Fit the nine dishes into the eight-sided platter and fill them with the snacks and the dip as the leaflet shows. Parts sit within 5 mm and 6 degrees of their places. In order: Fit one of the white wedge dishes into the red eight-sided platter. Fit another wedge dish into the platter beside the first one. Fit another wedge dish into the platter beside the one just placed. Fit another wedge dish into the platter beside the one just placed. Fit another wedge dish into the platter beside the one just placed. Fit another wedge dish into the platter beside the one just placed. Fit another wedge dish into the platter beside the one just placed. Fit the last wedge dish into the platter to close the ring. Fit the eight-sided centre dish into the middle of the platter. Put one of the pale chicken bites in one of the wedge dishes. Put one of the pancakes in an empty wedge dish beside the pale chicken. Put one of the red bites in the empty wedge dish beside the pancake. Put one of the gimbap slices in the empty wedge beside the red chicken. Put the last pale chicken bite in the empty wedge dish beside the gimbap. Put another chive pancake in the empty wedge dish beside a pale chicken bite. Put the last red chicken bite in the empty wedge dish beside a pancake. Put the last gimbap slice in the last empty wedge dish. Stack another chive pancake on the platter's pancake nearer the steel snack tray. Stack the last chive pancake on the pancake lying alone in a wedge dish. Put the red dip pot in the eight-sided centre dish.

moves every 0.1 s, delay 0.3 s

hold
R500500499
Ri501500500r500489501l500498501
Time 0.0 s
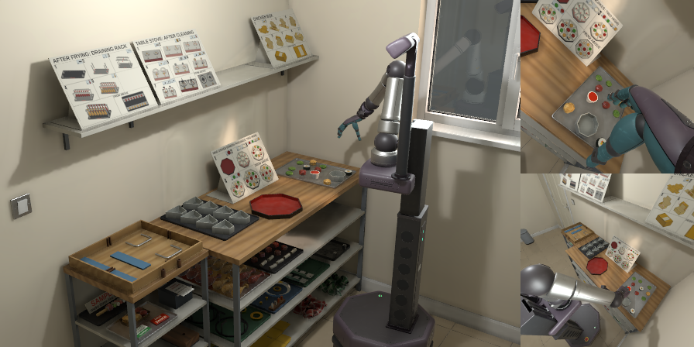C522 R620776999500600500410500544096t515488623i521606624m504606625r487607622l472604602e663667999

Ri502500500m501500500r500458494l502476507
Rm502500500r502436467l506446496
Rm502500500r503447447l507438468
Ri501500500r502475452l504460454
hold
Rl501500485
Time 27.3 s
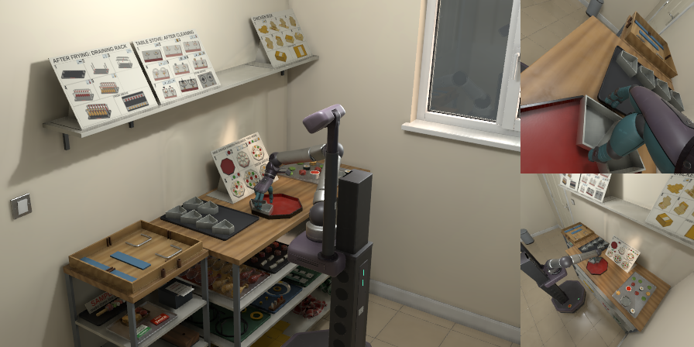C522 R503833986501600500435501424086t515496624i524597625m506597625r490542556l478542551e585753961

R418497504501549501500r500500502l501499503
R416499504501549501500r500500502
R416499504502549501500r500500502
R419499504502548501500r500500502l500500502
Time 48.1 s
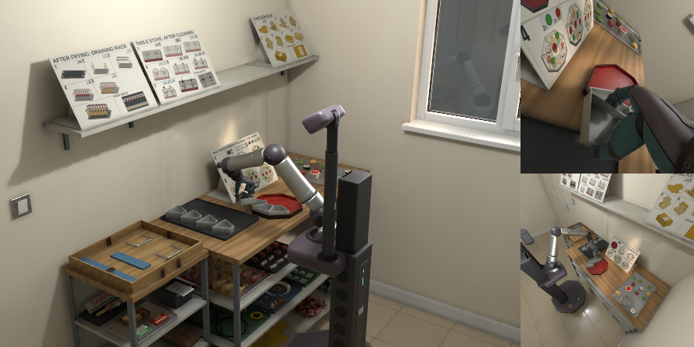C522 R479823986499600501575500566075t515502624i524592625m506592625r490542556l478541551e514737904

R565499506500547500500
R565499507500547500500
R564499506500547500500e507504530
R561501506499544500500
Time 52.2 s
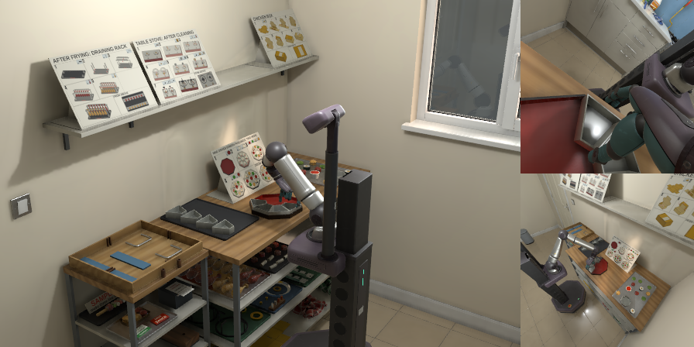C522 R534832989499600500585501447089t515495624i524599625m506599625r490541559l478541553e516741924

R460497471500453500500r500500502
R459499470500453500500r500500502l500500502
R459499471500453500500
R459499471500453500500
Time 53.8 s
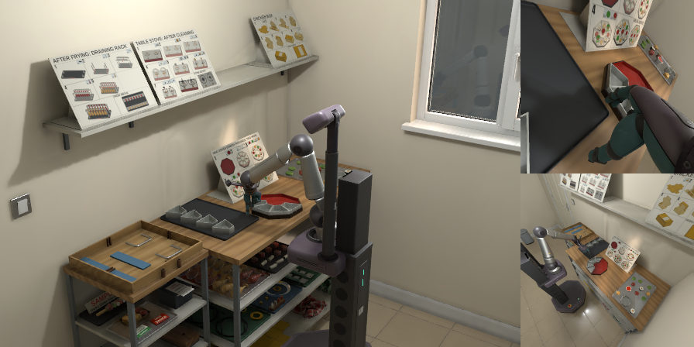C522 R482827954500600499507501600088t515496624i524598625m506599625r490541566l479539559e543721890

R460499472500454501500
R461500473500456501500
R464502476500459501500
R472506481500468501500
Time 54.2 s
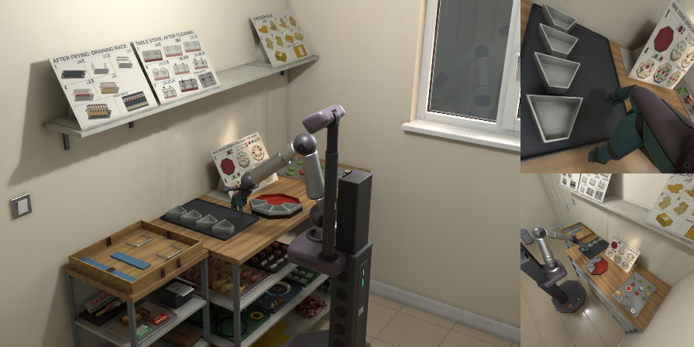C522 R469827944500600500456500590088t515496624i524598625m506599625r490541566l479539559e546720891

R480510487500477501500
R489509493
R495505497500494501500
hold
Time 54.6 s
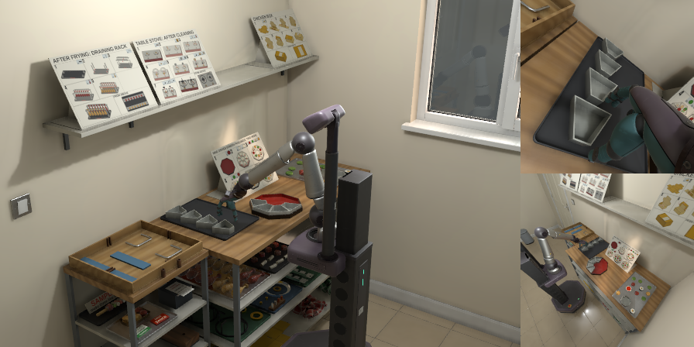C522 R457828937500600500422500563088t515496624i524598625m506599625r490541566l479539559e545720895

hold
hold
hold
hold
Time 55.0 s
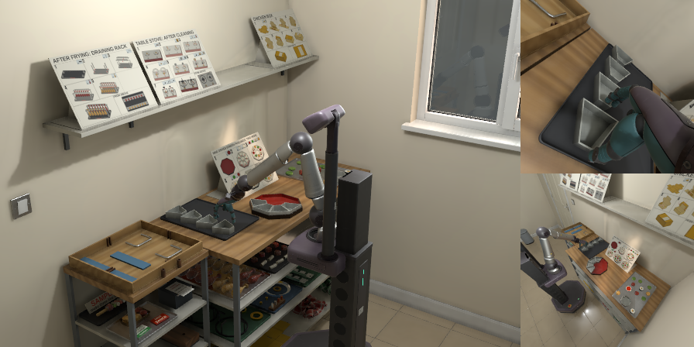C522 R455830935500600500417500556088t515496624i524598625m506599625r490541566l479539559e543721897

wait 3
R503509499499500500500
R503519498
R503524498
R502522499
R502514500
hold
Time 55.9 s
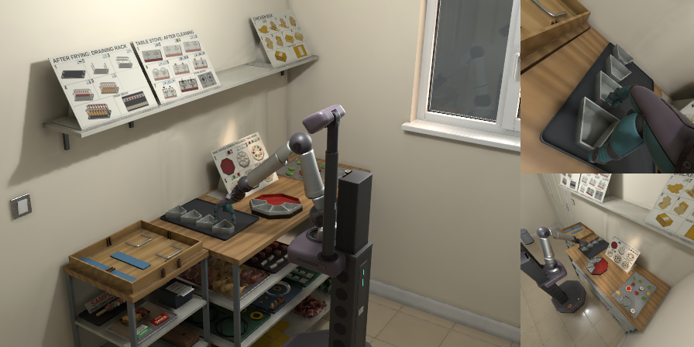C522 R455832935500600500417500556088t515496624i524598625m506599625r490541566l479539559e541722898

R502502500
hold
hold
hold
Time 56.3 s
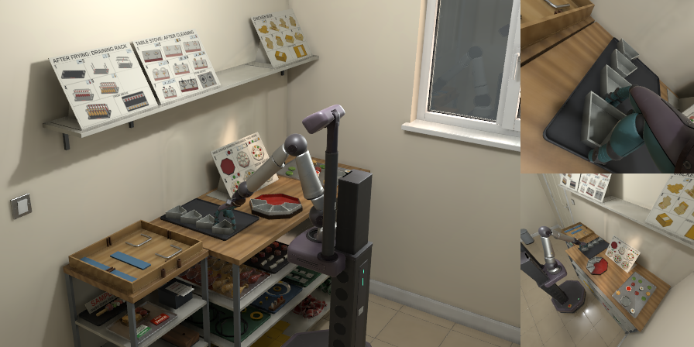C522 R456838935500600499417500556088t515496624i524598625m506598625r490541566l479539559e537723897

Rt500513500i500488500m500488500
hold
Rt500512500i500497500m500488500
Rt500505501i499500500m500501500
Rt501514501i499496501m500497500r500500497l500501498
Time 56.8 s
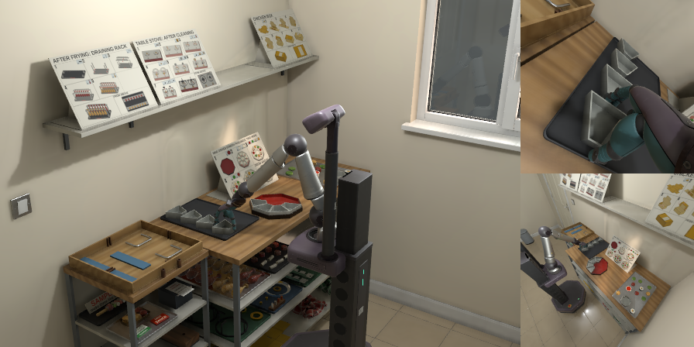C522 R456838935500600499417500556084t515498624i524596625m506597625r490541566l479539559e536723897

Rt501522500i499490501m500492499l501500497
R501493500t501523500i499489501m500490499r500500497l501501497
R501483500t501523499i499487500m500488499r500500497l501501498
R503471503500503500500m500488499r500500497l501501498
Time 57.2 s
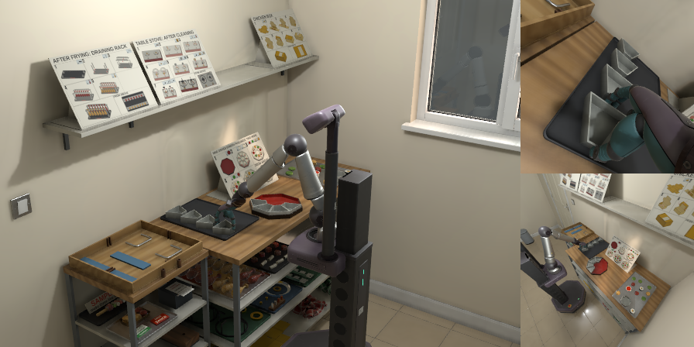C522 R456839935500600499417500556077t515501624i524593625m506593625r490541566l479539559e536723897

R508460506500508500500l500500498
R518460515500517500500r500500497l500500498
R531469526500528500500
R543482538500537500500t500523499i500488501r500501497l500501498
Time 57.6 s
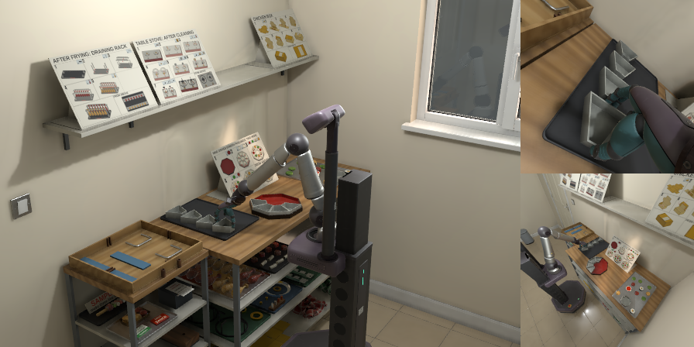C522 R456835935500600500418500557075t515502625i524592625m506593625r490541561l479540555e540722897

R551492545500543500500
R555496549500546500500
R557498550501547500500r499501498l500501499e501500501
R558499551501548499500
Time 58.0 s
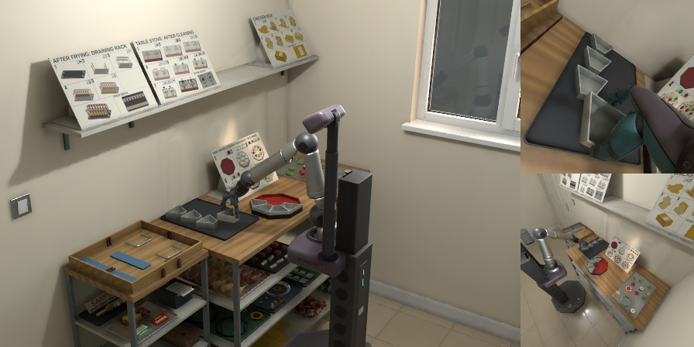C522 R464824942500600499435500576075t515502624i524592625m506592625r490541559l479540553e549719894

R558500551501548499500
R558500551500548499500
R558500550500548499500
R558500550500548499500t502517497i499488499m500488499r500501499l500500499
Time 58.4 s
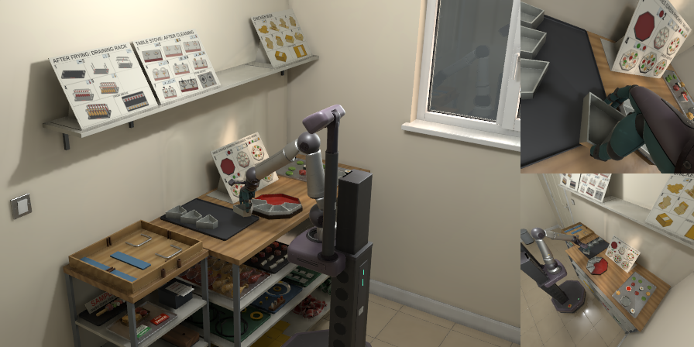C522 R481823957499600499481500598075t514502624i524592626m507592625r490542556l478542552e550719893

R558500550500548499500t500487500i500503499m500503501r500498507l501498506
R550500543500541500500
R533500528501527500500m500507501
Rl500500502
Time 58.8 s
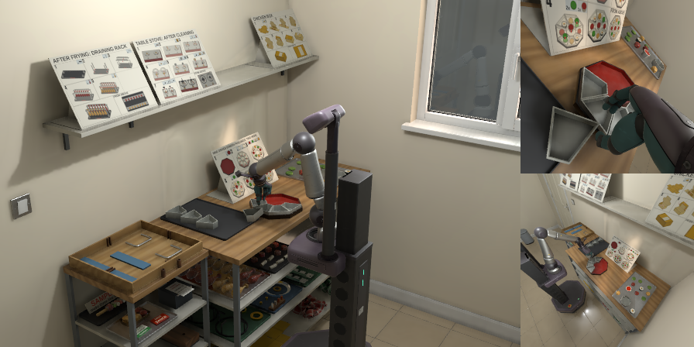C522 R499823974500600499534501594039t515526623i523579626m506580624r490542556l478542551e544721895

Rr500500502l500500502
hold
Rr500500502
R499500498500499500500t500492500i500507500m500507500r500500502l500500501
